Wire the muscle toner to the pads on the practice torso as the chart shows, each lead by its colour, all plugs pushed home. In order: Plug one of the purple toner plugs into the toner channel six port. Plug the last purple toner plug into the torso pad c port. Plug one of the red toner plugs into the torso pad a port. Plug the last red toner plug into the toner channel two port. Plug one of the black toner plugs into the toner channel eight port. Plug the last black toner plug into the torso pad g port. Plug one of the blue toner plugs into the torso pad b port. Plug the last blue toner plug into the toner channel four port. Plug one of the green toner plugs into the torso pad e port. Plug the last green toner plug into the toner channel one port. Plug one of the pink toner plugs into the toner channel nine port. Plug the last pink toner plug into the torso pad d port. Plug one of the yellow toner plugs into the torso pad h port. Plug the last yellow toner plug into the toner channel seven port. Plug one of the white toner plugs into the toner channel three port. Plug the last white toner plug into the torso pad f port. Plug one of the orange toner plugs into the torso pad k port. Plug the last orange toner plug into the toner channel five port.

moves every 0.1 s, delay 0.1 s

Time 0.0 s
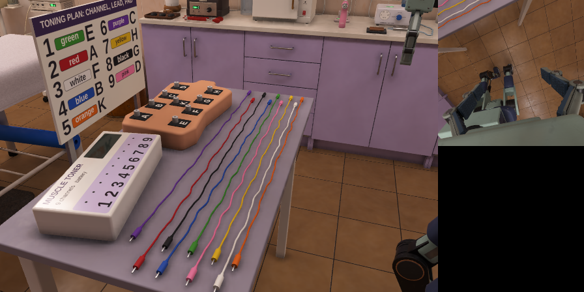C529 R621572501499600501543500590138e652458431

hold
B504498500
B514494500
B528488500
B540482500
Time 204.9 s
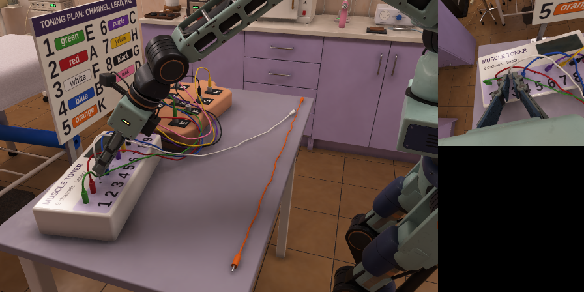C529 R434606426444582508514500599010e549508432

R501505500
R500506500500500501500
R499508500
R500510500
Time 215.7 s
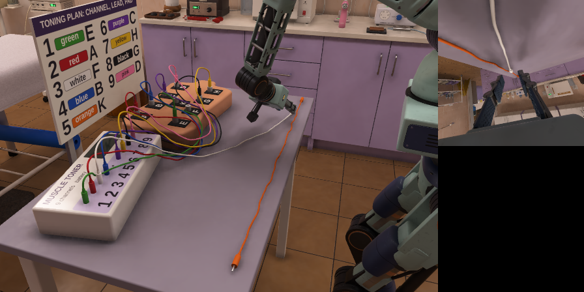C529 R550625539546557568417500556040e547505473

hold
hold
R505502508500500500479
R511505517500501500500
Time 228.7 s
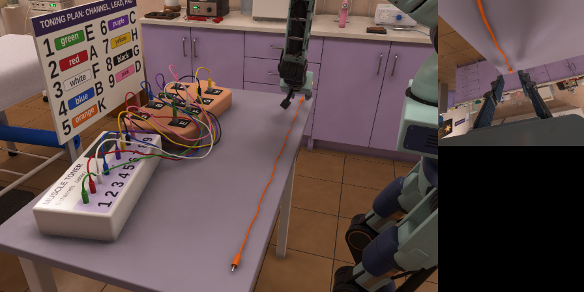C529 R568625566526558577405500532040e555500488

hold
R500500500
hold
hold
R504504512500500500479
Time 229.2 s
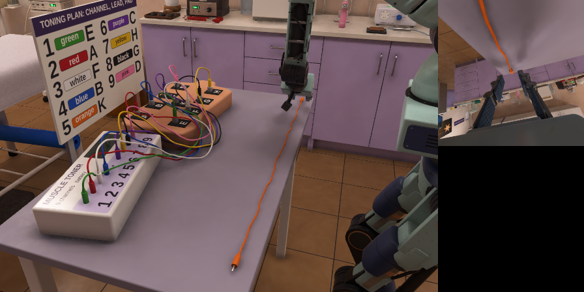C529 R568626566526557578405500532040e554501488

R508507523
R510509528
R509510526
R506513518
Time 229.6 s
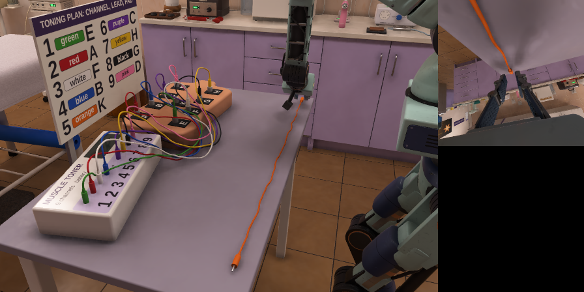C529 R571628574526557578405500532019e554505493

R503515509500500500500
R500509502
R500504500
R500504500499500500491
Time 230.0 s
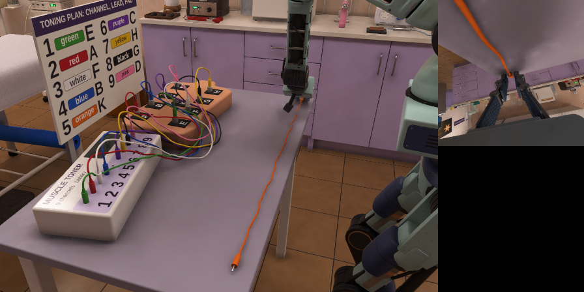C529 R572632579527557578405500533019e553510497

R500504500499500500491
R500504500499500501491
R500503499499500501494
R500503499499500500494
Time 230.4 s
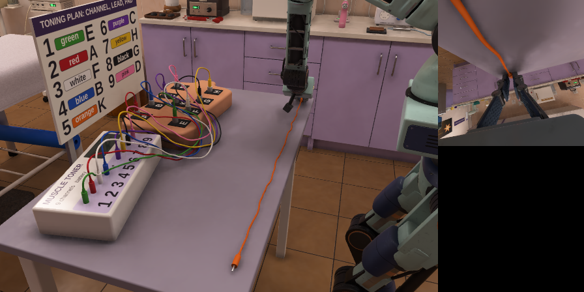C529 R572632580527557578406500533011e553510497

R500503499499500500495
hold
hold
hold
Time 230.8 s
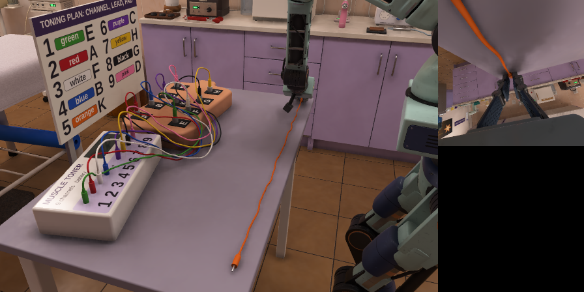C529 R572632580527557578406500533010e553510497

hold
R496494499497501501500
R492483498495504501500
R487472498493508502500
R481467496491510504500
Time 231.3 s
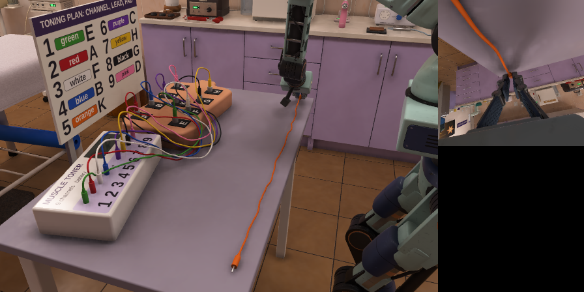C529 R570628579529561574407500537010e555505497

R477465495489512505500
R477464495489513506500
R476464495488514507500
R476464495488514507500
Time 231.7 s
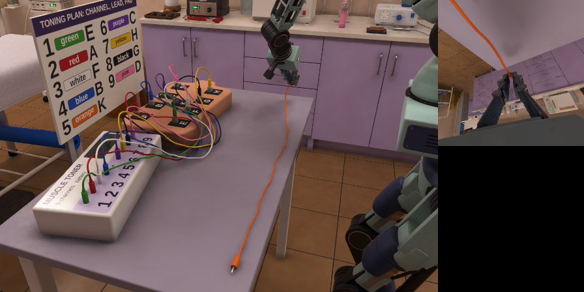C529 R561612577535574558415499552010e567491498

R476464495489514508500
R475465494489515509500
R475467493489515509500
R475470493490514509500
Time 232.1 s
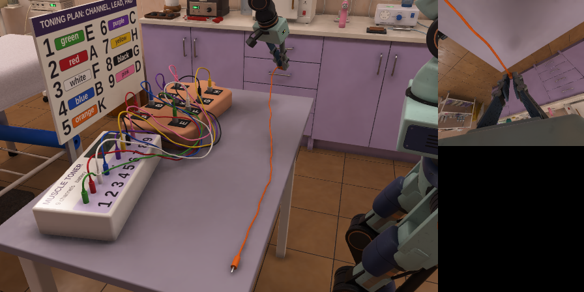C529 R550597574535586537428499569010e578485502

R473472493491514510500
R472475492492514511500
R471480492492514511500
R469483490492515511500
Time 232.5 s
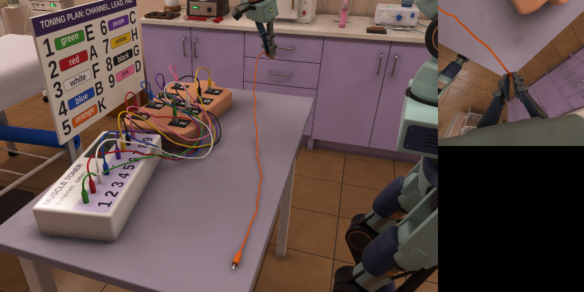C529 R538585571526595519443499582010e581485506

R468487490493515512500
R466490489494514512500
R465493488495514513500
R463496487495514513500
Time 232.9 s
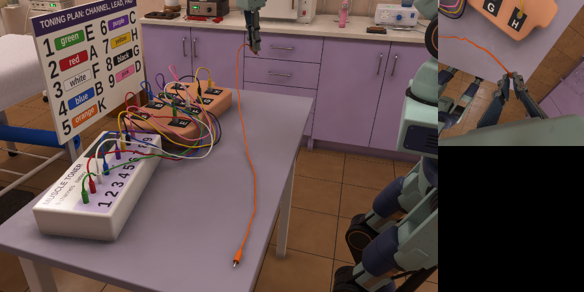C529 R524580566512599505462500593010e580487509

R462498487496513513500
R461500487497514514500
R460501485498514514500
R460501485498514514500
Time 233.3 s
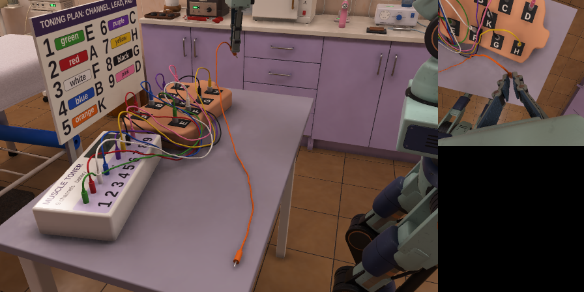C529 R507579561493600499482500598010e579489509

R460502485499514514500
R460503485500513514500
R460503484501513514500
R460503484501514514500
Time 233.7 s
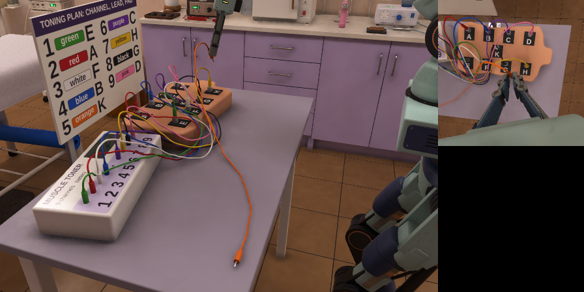C529 R490580554473596501503500600010e578487507

R460505484502514514500
R462508485503514514500
R465515486503513513500
R470523488503511511500
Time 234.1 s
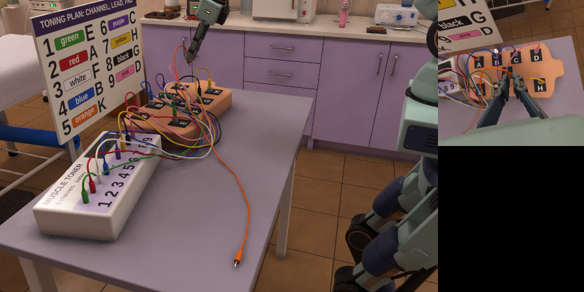C529 R473583547455589511524500597010e575486501

R478531492503508508500
R486535494503506506500
R493535497
R498532499501501501500
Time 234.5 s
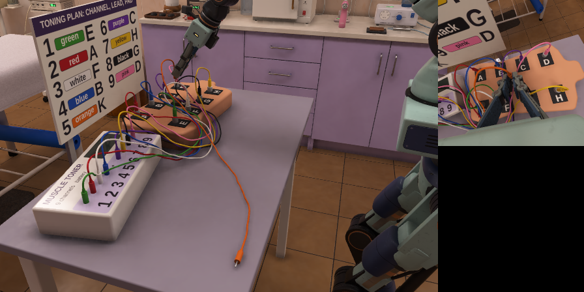C529 R464596544447583519534500594010e568490497

R500523500
R500514499
R500507499500500500500
R500504500
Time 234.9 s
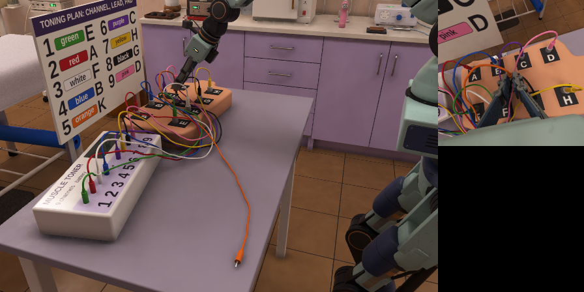C529 R464605544447582520535500594010e564495499

hold
hold
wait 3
R503500503
R505501506
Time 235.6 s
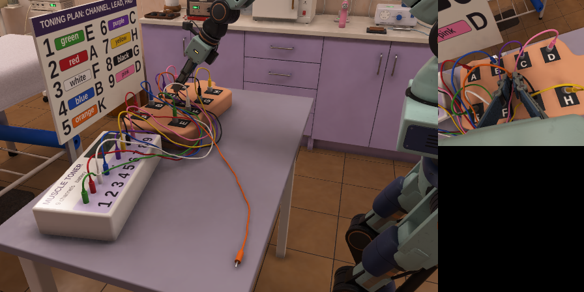C529 R464605544447582520535500594010e564495499

R504503504500500501500
R501504501
R497503496
R493501492
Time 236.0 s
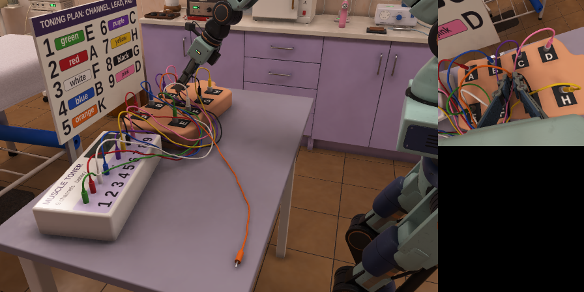C529 R465606545446582520535500594010e565496501

R491500490
R492500490
R493500491
R494500494
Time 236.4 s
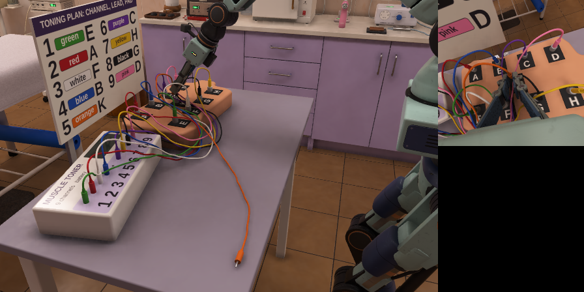C529 R462606541446582520535500594010e562496498

R500500501
R506500507
R508499509
R506499507
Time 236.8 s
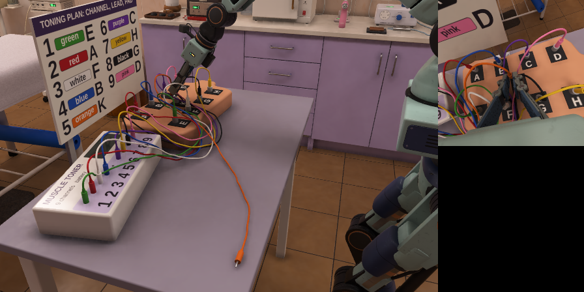C529 R462606541446582520535500594010e562496497

R504500505
R503500503
hold
hold
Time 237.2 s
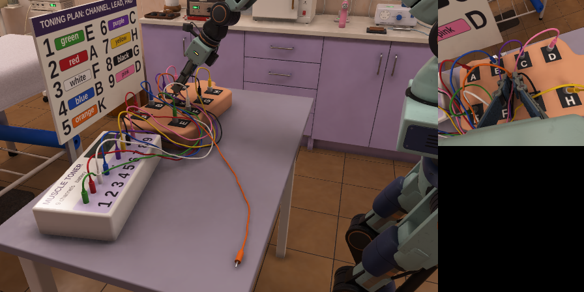C529 R464606544446582520535500594010e564496500

hold
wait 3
R500501500501500501500
R500502500
R500504500
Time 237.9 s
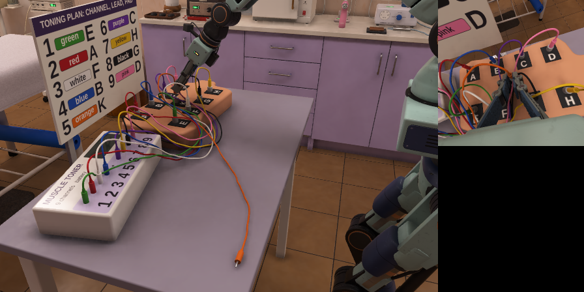C529 R464607544446581521535500594010e564496500

R500507500
R500510500
R501512500
R501515500
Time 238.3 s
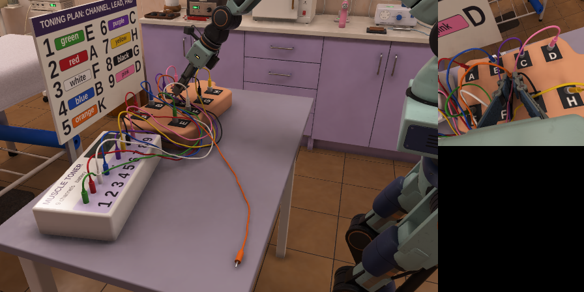C529 R464609544445581521535499594010e563497500

R502515499
R503517499
R502517499
R502512499
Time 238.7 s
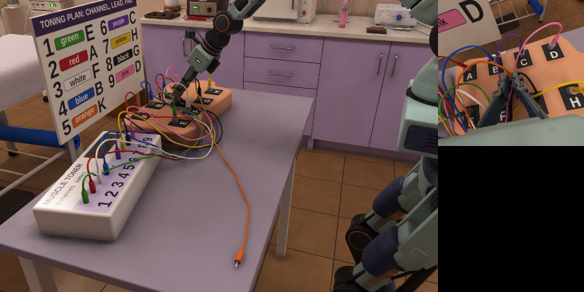C529 R464611544443580522535499594010e563498501

R501508499
R501504500
R500502500
R500500500
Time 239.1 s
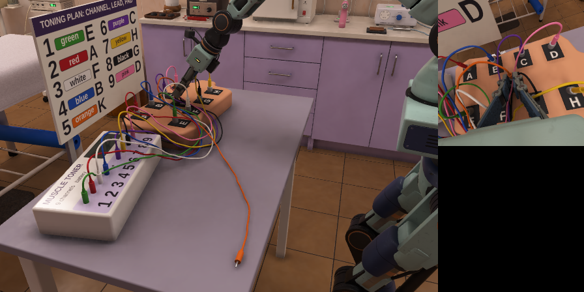C529 R464611544445581521535499594010e563498501

hold
R500500500
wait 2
R500500500500500500510
R500500500500500500509
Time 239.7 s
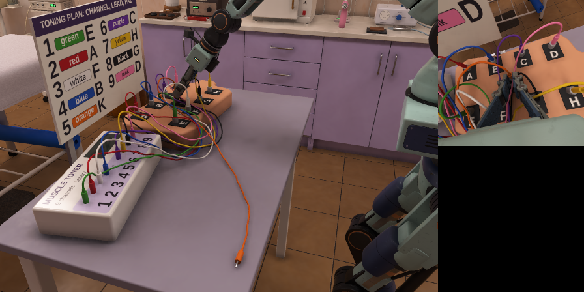C529 R464611544445581521535500594010e562498500

hold
hold
hold
hold
R505492498
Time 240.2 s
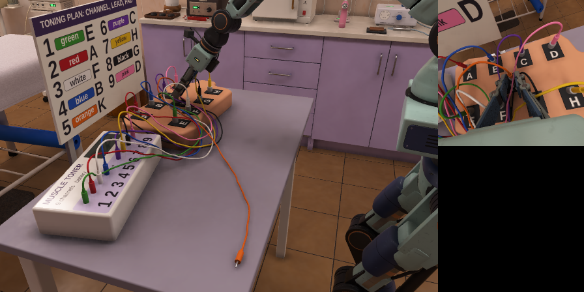C529 R464611544445581521535500594019e562498500

R510483495499501499520
R512474488499503497500
R513471480498506495500
R512471471496508492500
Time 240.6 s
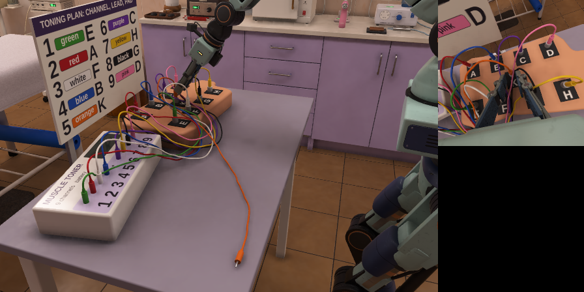C529 R467604542447582521537500593032e565492497

R512473466495511489500
R512478461494512488500
R511483456494513487500
R512487454493514487500
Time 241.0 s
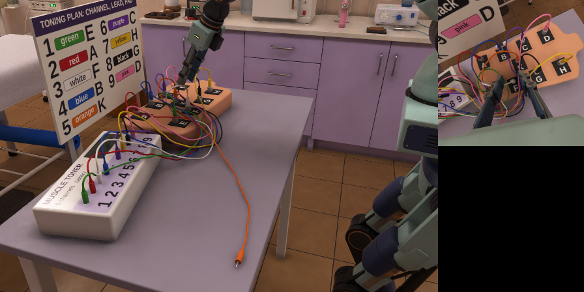C529 R473593527462590521550501587039e565484478

R512491452492514488500
R512494452491513489500
R512496452491513489500
R512497451490514489500
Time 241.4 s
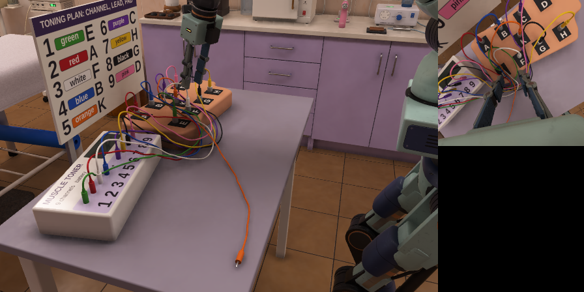C529 R478589507481597516566501575039e564483466

R513499451489514489500
R513499451489513490500
R513499451489513491500
R514499451488513492500
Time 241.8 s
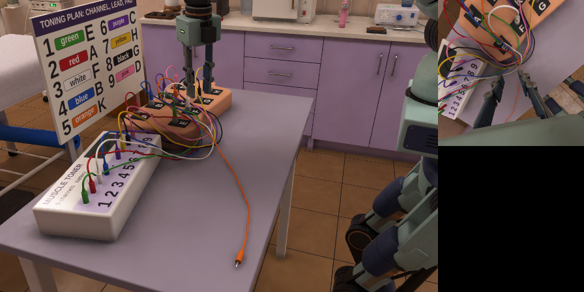C529 R483588487498600503580500561039e562484461

R513499452487513493500
R513500453487514493500
R513502454487514493500
R513504455487513494500
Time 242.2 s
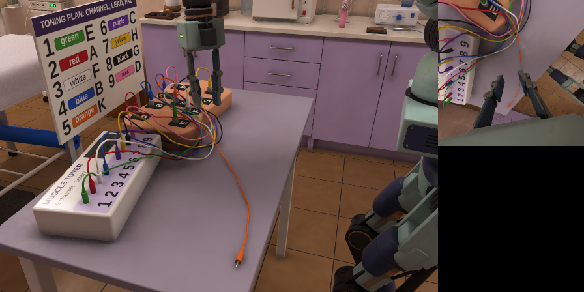C529 R489587466507599484590500543039e562484459

R514506456486513495500
R514510457486513496500
R513513459486513497500
R513516461486513498500
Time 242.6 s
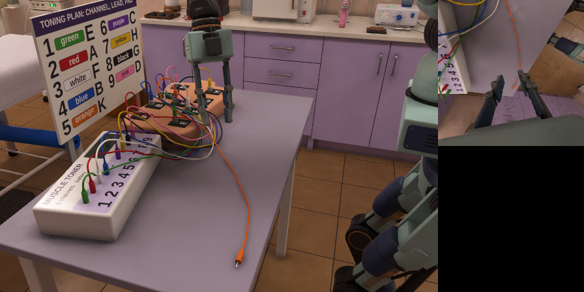C529 R495590446509593464597500525039e564483459

R513519462486513498500
R513523463486513499500
R513527464486514500500
R513530466486514501500
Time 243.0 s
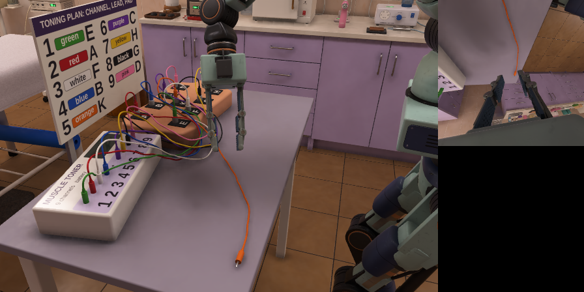C529 R501599429503583444600500505039e563483461

R513532466485513501500
R512533467486513502500
R512534469487513502500
R511532473489511503500
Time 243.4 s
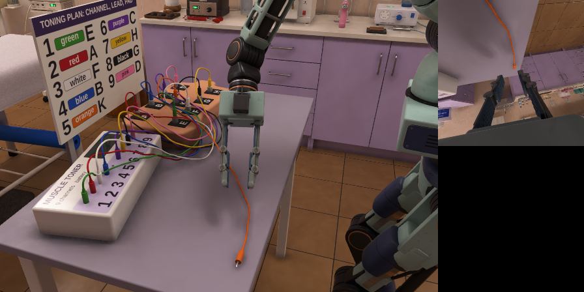C529 R506612414490569429599500485039e558489468

R509528479491509503500
R506521486494506502500
R503513492497503501500
R501506496498502501500
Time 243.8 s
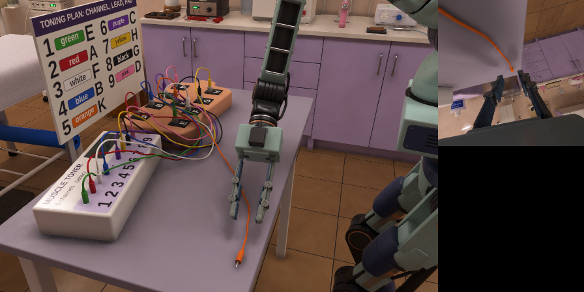C529 R510624405478559422596500472039e550501476

R501503498
hold
hold
hold
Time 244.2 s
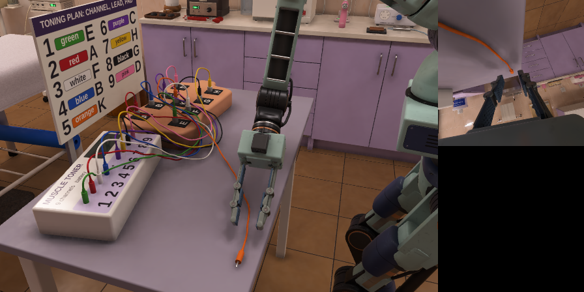C529 R510626404476557422596500471039e549503477

R498503492500500500480
R495505482
R494507477
R494507478
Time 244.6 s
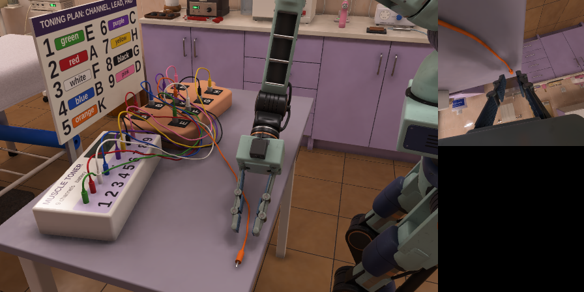C529 R509627399476557422596500471023e548505475

R494508480500501500500
R495509483
R497511490
R499511496
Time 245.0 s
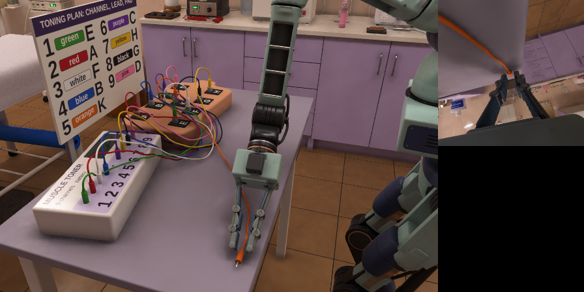C529 R507631391476557422595500470019e545510471

R500507499
R500505500501500500481
hold
hold
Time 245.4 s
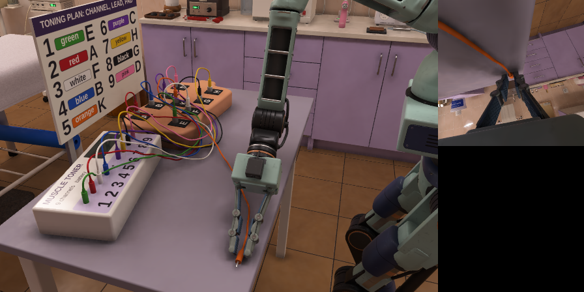C529 R506633391475557422595501470013e544512470

hold
hold
hold
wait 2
R501495501503498498500
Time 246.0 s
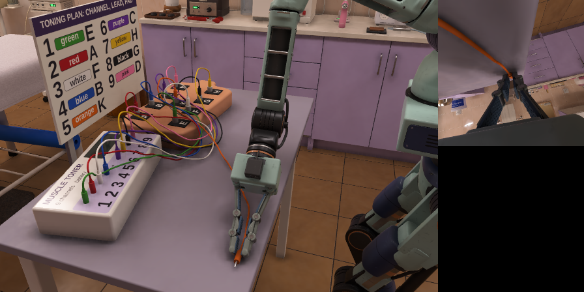C529 R506633391475557422595501470010e544512470

R498486503505495497500e509479491
R491477505507492498500e512472486
R487473508509489498500e514471479
R484472510511487498500
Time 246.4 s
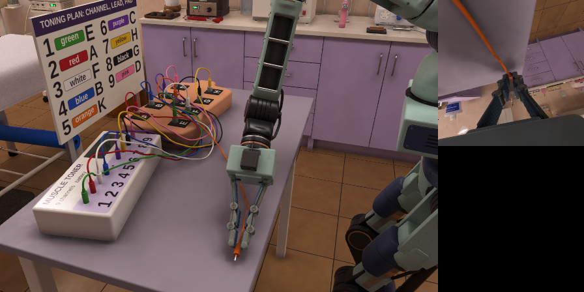C529 R505627392481562424597500476010e547505467

R484472510512486498500
R484473510513486498500
R483472511514485499500
R484472511514485500500
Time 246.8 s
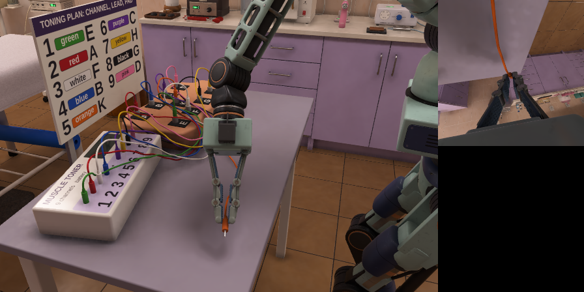C529 R498615396497575434600500496010e553495454

R485473510513486501500
R484473510513486502500
R484473510513485502500
R485473510513485503500
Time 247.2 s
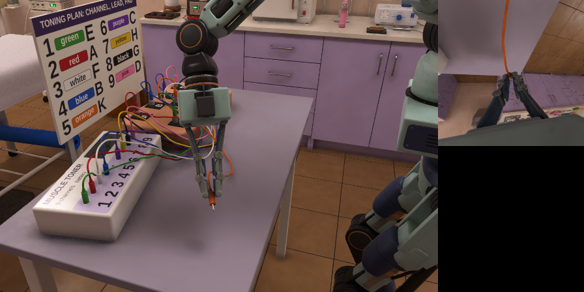C529 R491603400508587451598500517010e556493445

R485474510512486504500
R485475511512486504500
R484476511512485504500
R484479511511485505500
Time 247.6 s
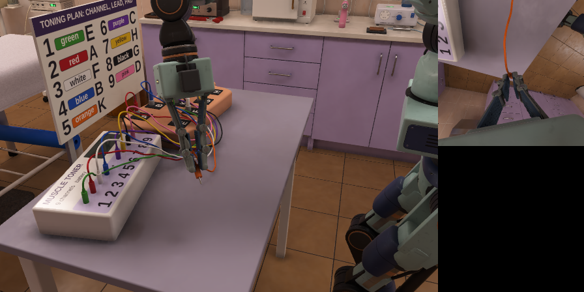C529 R484591405512595470592500538010e556494439

R483481513511486507500
R482484514511486507500
R481486515511486507500
R480489515510486508500
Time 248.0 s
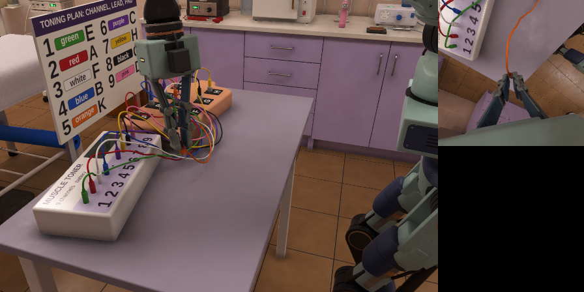C529 R477582411508599489582500557010e556497435

R480491517509485509500
R479494518509485510500
R477496519509486510500
R477498520508486510500
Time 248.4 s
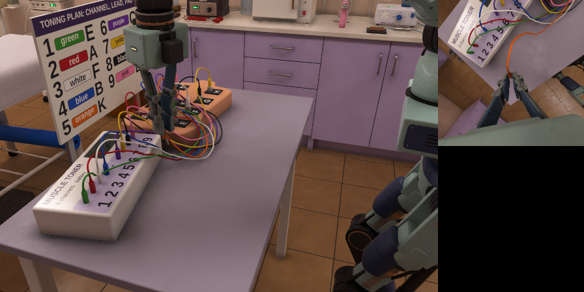C529 R468578418496600504567500574010e556497433

R476500521508485511500
R475501521507485512500
R476502520506486512500
R476504522506486512500
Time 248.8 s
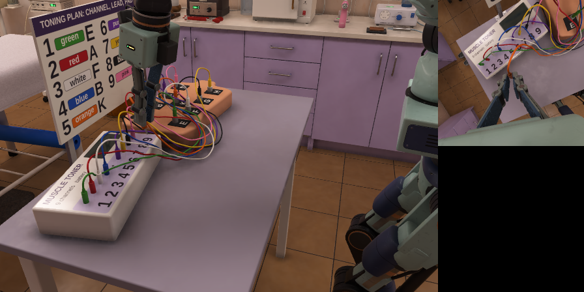C529 R457578427478597513550500587010e557495433

R475505522505486512500
R476508521504486512500
R477511520503486513500
R480518516502487511500
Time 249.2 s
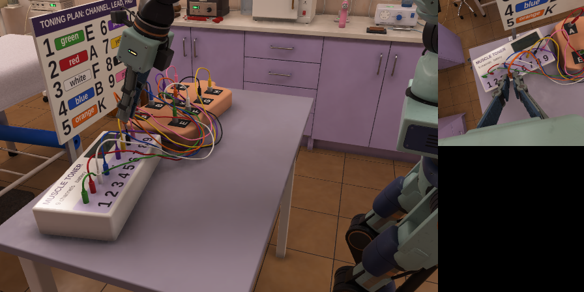C529 R447580436459590513530500595010e559492437

R482524513502490509500
R483529510501494506500
R483527506500496504500
R485525504500498502500
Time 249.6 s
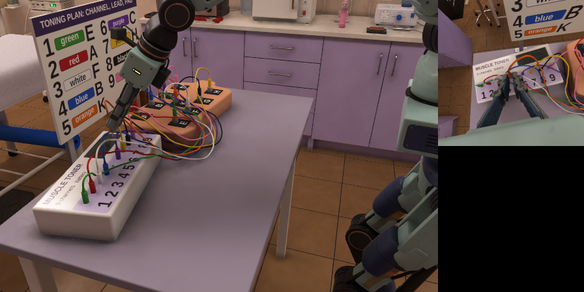C529 R438590442446584509516500599010e555494441

R488524502
R492523501
R497522501
R503518500
